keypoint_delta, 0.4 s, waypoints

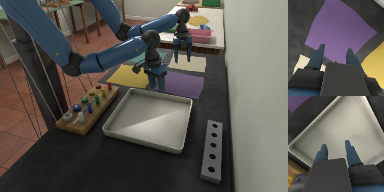R 63 466 726, 16 99 3, 67 -9 -73, 47. L 215 441 971, 11 99 -12, -99 10 -4, 58. Base. Camera 594, 0 58 82, 100 0 0

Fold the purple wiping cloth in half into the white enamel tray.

R591501554453500479490508514 L519520484486498545472509499 B500500500
